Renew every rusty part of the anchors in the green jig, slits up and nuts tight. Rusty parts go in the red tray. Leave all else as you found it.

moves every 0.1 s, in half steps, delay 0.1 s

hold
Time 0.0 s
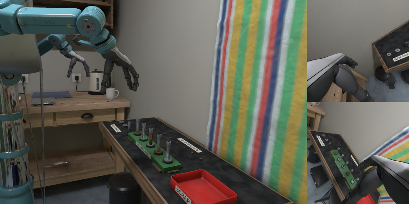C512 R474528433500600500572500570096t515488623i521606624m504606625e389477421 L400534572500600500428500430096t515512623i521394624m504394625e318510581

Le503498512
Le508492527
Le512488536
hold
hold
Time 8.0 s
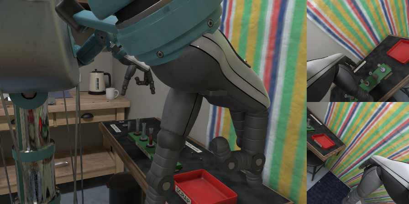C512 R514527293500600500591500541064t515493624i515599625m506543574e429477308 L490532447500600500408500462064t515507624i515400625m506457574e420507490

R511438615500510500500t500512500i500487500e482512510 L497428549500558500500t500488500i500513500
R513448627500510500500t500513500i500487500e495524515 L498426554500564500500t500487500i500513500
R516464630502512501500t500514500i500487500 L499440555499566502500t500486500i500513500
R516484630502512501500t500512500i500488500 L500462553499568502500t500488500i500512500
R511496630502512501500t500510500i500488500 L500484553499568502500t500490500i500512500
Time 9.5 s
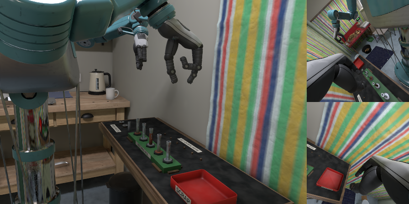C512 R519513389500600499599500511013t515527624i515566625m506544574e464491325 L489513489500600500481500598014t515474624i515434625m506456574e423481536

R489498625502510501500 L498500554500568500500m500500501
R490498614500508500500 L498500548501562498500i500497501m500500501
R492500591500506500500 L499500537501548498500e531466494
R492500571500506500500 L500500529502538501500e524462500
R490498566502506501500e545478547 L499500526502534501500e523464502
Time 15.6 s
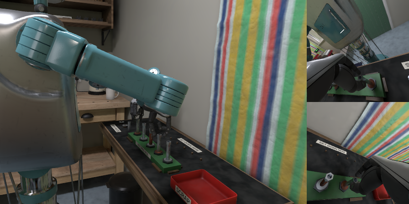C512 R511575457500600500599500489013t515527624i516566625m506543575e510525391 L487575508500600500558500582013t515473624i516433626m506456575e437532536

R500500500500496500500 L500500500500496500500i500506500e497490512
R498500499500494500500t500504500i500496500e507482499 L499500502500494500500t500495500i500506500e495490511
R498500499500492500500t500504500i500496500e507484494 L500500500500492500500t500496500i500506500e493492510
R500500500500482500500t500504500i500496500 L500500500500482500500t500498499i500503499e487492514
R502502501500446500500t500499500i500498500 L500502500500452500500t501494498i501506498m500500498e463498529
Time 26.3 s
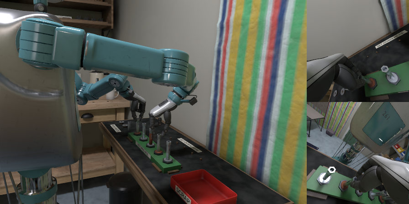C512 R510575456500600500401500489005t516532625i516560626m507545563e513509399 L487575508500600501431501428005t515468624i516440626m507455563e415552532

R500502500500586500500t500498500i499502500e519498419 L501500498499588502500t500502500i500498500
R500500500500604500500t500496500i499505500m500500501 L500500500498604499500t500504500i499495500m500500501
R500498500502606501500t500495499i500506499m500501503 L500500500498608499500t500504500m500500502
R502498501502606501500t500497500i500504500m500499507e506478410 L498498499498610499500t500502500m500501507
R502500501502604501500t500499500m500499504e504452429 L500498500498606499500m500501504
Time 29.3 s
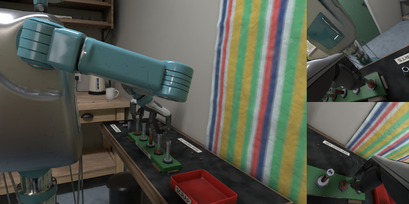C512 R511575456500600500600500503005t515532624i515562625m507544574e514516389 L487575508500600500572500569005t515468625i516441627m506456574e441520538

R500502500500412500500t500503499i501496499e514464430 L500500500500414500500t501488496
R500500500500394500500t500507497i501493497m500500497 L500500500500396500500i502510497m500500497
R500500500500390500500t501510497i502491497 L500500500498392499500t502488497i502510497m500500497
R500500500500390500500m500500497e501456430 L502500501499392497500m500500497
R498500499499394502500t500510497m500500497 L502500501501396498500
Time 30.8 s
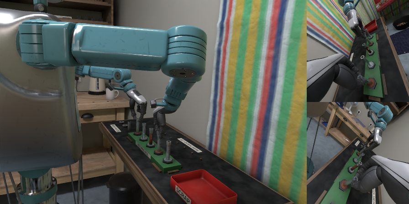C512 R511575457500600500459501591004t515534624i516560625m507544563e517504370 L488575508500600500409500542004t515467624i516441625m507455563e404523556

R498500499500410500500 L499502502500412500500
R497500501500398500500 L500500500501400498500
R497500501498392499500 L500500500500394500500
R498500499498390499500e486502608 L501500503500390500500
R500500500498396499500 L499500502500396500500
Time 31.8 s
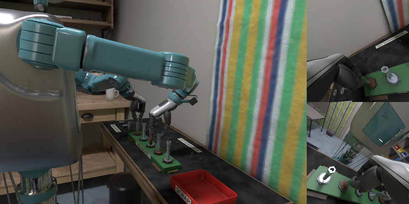C512 R510575456500600500401500487004t516534624i516560625m507544563e513510399 L487575508501600500432500426004t515467624i516441625m507455563e420541541

R500500500500502500500t500503499i500497499 L499500502500502500500t500497499i500503499
R500500500500506500500t500499500i500501500 L500500500500506500500t500501500i500499500
R500500500500516500500t500499500i500501500 L500502500500518500500t500501500e491486516
R500500500500552500500t500498500i500502500e513498451 L500502500500552500500t500502500i500498500
R502500501500590500500t500498500i500502500 L502500501500586500500t500502500i500498500
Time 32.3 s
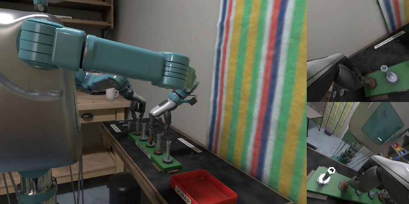C512 R510575456500600500400500493006t515532624i516562625m507544563e513511398 L487575508500600500428500431007t515469625i516440626m507455563e418540542

R502498501500608500500t500497500i500503500e516494397 L501498498500604500500t500505500i499494500m500500501
R500500500502610501500i500501500 L499498497500608500500m500502504
R502500501502608501500e505480408 L498498499497606501500t500502500m500503506
R502500501502604501500t500498500m500500502e505448432 L500500500497600501500i500499500m500501504e483446527
R500498500503584499500i500501500m500499506e505426465 L502498501498580499500m500500503e502448521
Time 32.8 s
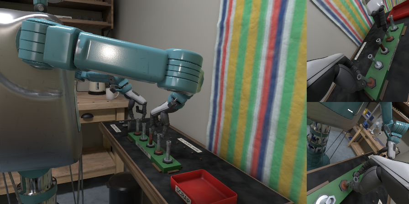C512 R511576457501600499441501581010t515529624i516564625m507544563e517505371 L487576508499600501402499521013t515473625i515433626m507457568e405524556

R500498500502562501500m500498507e502426490 L502498501499558497500m500500502e511456514
R500498500502550501500i500502500m499500504 L502498501498546499500m500500502
R500500500502546501500m499500502 L502498501498544499500m500500502
R498500499499544502500m500500502 L500500500500544500500m500500502e519490498
R498500499499550502500m500500502 L500500500500548500500m500500502
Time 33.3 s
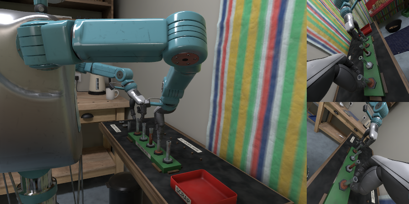C512 R511575457501600500487501599012t515528624i516566625m506543570e517491371 L488575508500600500422500563013t515473625i515433626m507457570e407517557

R500500500500556500500m500500502 L500500500500554500500m500500502
R504500500503560499500m500500502 L501500498498556499500m500500502
R504498502503566499500m500500502 L500498500500562500500m499500502
R502498501500584500500e500550515 L500500500500582500500m499499502
R502500501500602500500m500501502 L500500500500600500500
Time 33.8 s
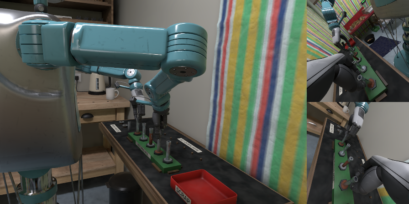C512 R510575456500600499537501593012t515528624i516567625m506543573e517499368 L487575508500600500462500592013t515473625i515433626m507457573e415518555

R502500501503610499500e499542570 L500500500500606500500
R500500500501612498500 L500500500502606501500
R500500500500612500500e488538594 L500500500503608499500e584488446
R498500499500598500500 L500500500503594499500
R498500499498556499500 L500500500502554501500
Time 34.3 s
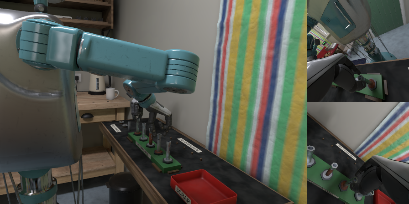C512 R511575456499600501598501521012t515528624i516567625m506544574e516511385 L487575508500600499553501585013t515473625i515433626m506456574e436518543

L500500500502518501500
R498500499498502499500
hold
L500500500500500500500
hold
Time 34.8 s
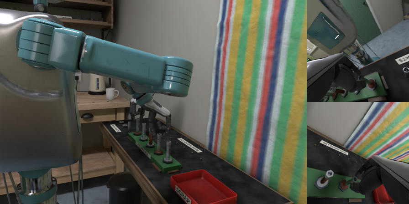C512 R511575456500600500600500496012t515528624i516567625m506544574e514513391 L487575508500600500572500570013t515473625i515433626m506456574e441517539

Rt500504500i499498500 Lt500495500i500505500
R500502500500502500500t500505500i499497500 Lt500494500i500507500
Ri500497500 L500502500t500494500i500507500
R502500501500500500500t500504500i500496500 L500502500500498500500t500494500i501507500
R502500501500496500500t500504500i500496500 L500500500500496500500t500499499i501504499
R500500500500490500500t500504500i500496500 L500500500500492500500t500495498i501506498m500500499
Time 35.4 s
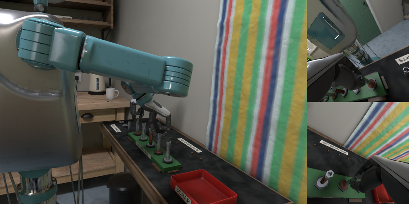C512 R511575456500600500600500496006t515532624i515563625m506544574e514514392 L487575508500600500571500570005t515468625i515440626m506456574e441517540

R500500500500476500500t500501500i500499500 L500502500500476500500t501491497i501509497m500500497
R502500501500440500500t500504499i500496499m500500499e513472451 L500500500500440500500t501487496i501510496
R500500500500406500500t500508497i501492497m500500497 L500500500500410500500t502488497m500500497e434504549
R498500499500392500500t501510497i502490497 L500500500500396500500i502510497m500500497
R498500499499388502500m500500497 L500500500500394500500m500500497
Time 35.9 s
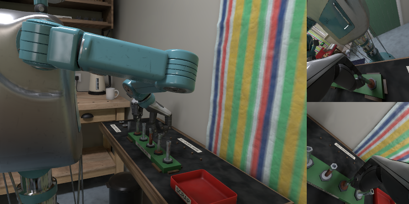C512 R511575456500600500593500536003t515534624i515562625m507544573e516509382 L487575508500600500538500592004t514468624i516442625m506456572e433518546

R500500500499388502500t500510497i501490497m500500497e501454430 L501500503500394500500m500500497
R500500500500396500500i501490497m500500497 L501500503498400499500
R499498502502420501500m500500497 L500500500499422497500i501511496m500500497e442486526
R499498502502442501500e500452509 L500500500499444497500
R500500500499452502500m500500497 L500500500498454499500m500500497
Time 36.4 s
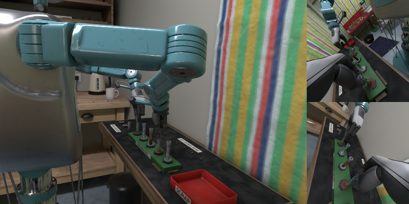C512 R510575456500600499522501598003t515534624i515561625m507544568e517495369 L488575508500600500448500586004t514467624i516441626m506456567e412517557

R500500500499454502500 L500500500500456500500
R502500501500456500500m500500497e499470522 L499500502500458500500m500500497
R504500502501458498500e502518496 L500500500500458500500
R500500500500456500500m500500497 L500500500500458500500
R498500499500456500500e501564483 L500500500500458500500
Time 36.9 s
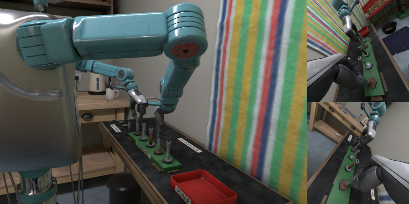C512 R511575457501600500482501598003t515534624i515561625m507544565e517492371 L488575508500600500419500559004t515467624i516441625m506456563e407516558

R497500501500456500500e499566488 L500500500500458500500e490516498
R498500499500448500500e498568505 L498502499499450502500
R498500499498426499500 L498502499499430502500
R498500499500406500500 L499500502500410500500
R497500501500394500500 L501500503501398498500
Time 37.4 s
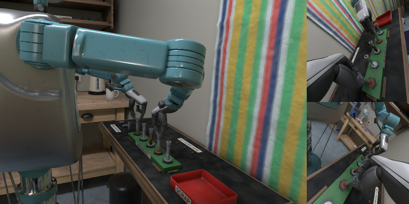C512 R510575456501600499441501580003t515534624i515561625m507544563e517506372 L487575508499600500402499520004t515467624i516441625m506456563e406520557

R500500500500390500500e491512601 L501500503501394498500
R500500500498390499500 L502500501500392500500
R500500500498400499500 L500500500502402501500
R498500499498438499500 L498500499502440501500
R499500497499476497500
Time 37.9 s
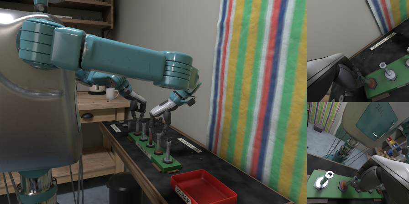C512 R510575457499600501400499498003t515534624i515561625m507544563e513510397 L488575508501600500426500433004t515467624i516441625m506456563e420534546

hold
Lt503489497m500499499
hold
Rt501510497i501491497m500501500 Li501509497
Rt501505499i501496499 Lt501495499i501504499
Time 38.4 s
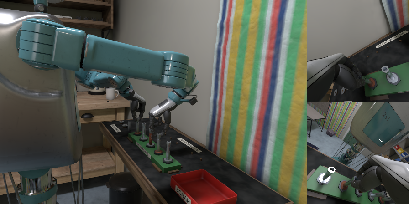C512 R510575456500600500401500487003t515534624i515561625m507544563e513510399 L487575508500600500432500427004t516467625i516441625m506455562e422535544

R502500501500502500500t500499500i500501500m500499500 L500500500500502500500t499500500i500499500m500501501
R502500501500506500500m500499500 L500500500500504500500t499501500e499492506
R500500500500510500500t500498500i500501500 L500502500500508500500t499502500i499499500
R500500500500536500500t500498500i500502500e510494469 L501502498500536500500t500502500i500498500
R500500500500574500500t500497500i500503500 L501500498499576502500t500503500i500497500
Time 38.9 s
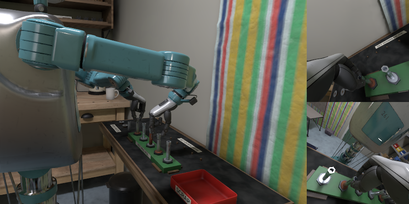C512 R510575456500600500400500491005t515533624i515563625m507544563e513510398 L488575508500600500430501429007t515469625i516440626m506456563e421534545

R500500500500600500500t500497500 L500498500500600500500t500504500i500494500m500499503
R500500500500608500500i500501500e513494398 L500500500498606499500t500502500i499496500m500501504
R503500499502604501500 L498500499498604499500m500503505
R502498501502598501500e502470422 L500498500498598499500m500501506e472448527
R502498501503588499500t500499500m500500505e502452446 L500498500498588499500
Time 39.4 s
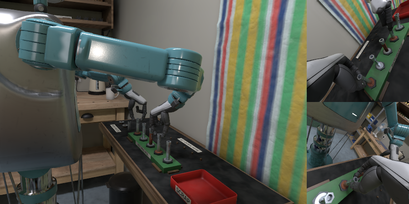C512 R510575456501600499426501568010t515529624i515565625m507544563e516508376 L487575508499600501400499504012t515473625i515434626m506457567e407523556

R500498500502572501500t500498500m500499506 L502498501498570499500m500499504
R500500500502558501500i499501500m500500506e501454487 L502498501498556499500
R500500500502552501500 L502498501500552500500m500500502
R500500500502550501500i500501500m499500502e500452504 L500500500500552500500m500500502
R498500499499552502500m499500502 L500500500500552500500
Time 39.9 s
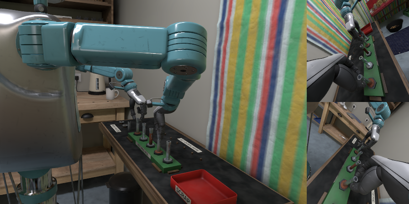C512 R511575456501600499482501598012t515527624i515566625m507543569e517496369 L488575508500600500422500562012t515473625i515434626m506457573e408516558

R500500500499554502500m500500502 L500500500500554500500
R502500501500556500500m500500502 L501498498498556499500e534500489
R504500502501560498500m500500502 L501500498500560500500
R502498501501578498500m500500502 L500500500500576500500
R502498501502598501500m500500502e499552530 L498502499500596500500
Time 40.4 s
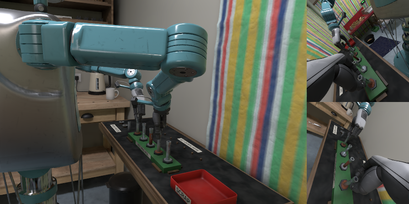C512 R510575456500600499531501595012t515527624i515567625m506543572e517499367 L488575508500600500462500592012t515473625i515434626m506457574e415516555

R502498501503608499500m500501502 L500500500500606500500
R502500501501610498500e497540580 L500500500500608500500
R500500500500610500500 L500498500500608500500e587482445
R498500499500602500500 L498500499503602499500
R498500499498566499500 L500500500503566499500
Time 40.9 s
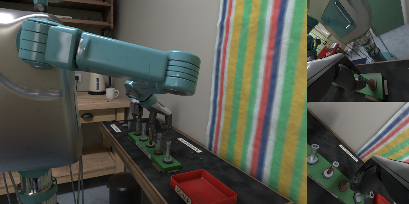C512 R511575456499600501598501521013t515527624i515567625m506544574e515514387 L487575508500600498560501580012t515473625i515434626m506457574e440515541

hold
R498502499 L499500502
L499500502502500501500
hold
hold
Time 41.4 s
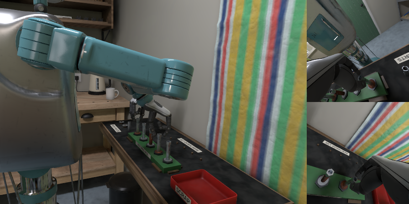C512 R511575456500600500600500501013t515527624i515567625m506544574e514515390 L487575508500600499574501567012t515473625i515434626m506457574e442515539

R500500500500500500500t501503500i500498500 L500500500500496500500t500496500i500504500
R500500500500502500500t500505500i500495500 L500500500500492500500t500493500i501507500
R500500500500500500500t500505500 L500500500500492500500
R500500500500496500500t500505500i500495500 L500502500500494500500t500494500i501507500
R500500500500492500500t500504500i500495500 L500502500500492500500t500497499i500503499
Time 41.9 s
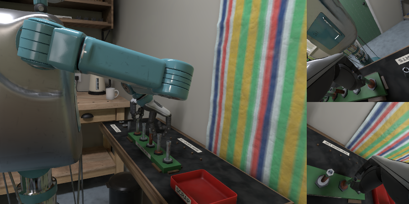C512 R511575456499600500600501501007t515531624i516563625m506544574e514515390 L487575508499600500572501570005t515468625i516439626m506457574e442515540

R500500500500482500500t500500499i500495500 L500500500500482500500t501494498i501507498m500500499
R502500501500448500500t500503499i500497499e512474459 L500500500500448500500t501490496i501510496m500500497e464500530
R502500501500412500500t500508497i501494497m500500497 L500500500501414498500t502488496i502511496
R500500500500396500500t501512496i502491496 L500500500500398500500t502487496i502511496m500500497
R498500499500392500500t501511497m500500497e505458417 L500500500500394500500m500500497e415498552
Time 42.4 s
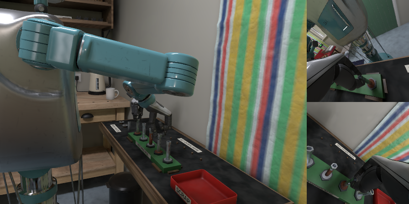C512 R511575456500600499593501538004t515532624i516560625m506544574e516511381 L487575508500600500542500591003t514467624i516441625m506457572e434516546

R500500500500390500500m500500497 L502500501500392500500t502488497m500500497
R500500500499394502500t500509498m500500497 L502500501498396499500
R499498502501416503500m500500497e501444487 L500498500496418498500m500500497
R501498503502440501500e502440510 L500498500499442497500
R500500500500452500500m500500497 L500500500501454498500
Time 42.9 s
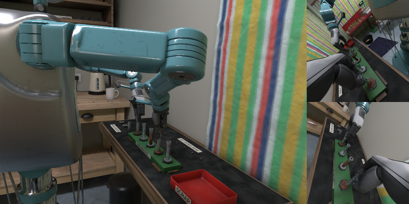C512 R510575456500600499521501598003t515534624i516560625m507544569e517495368 L488575508500600500450500587003t514467625i516441625m507457567e413514557

R500500500500456500500 L499500502500456500500m500500497
R502498501500456500500e500474520 L499500502500454500500
R502500501500454500500m500500497e502520501 L500500500500454500500
R499500502500452500500e502556486 L500500500500454500500t503488497m500499498
R498500499500450500500e499570487 L500500500499454502500
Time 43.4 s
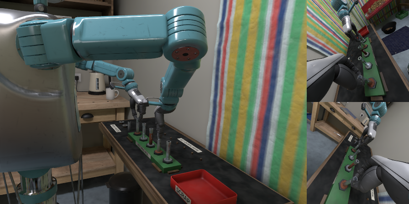C512 R511575457501600499484501599003t515534624i516560625m507544566e517491371 L488575508500600500422500562003t514467625i516441625m507456564e408513558

R498500499500450500500m500501498e497566497 L500500500500452500500
R498500499500436500500 L500502500500438500500
R498500499500416500500 L499502502500418500500
R497500501500402500500 L501500503500404500500
R497500501500396500500 L502500501501396498500
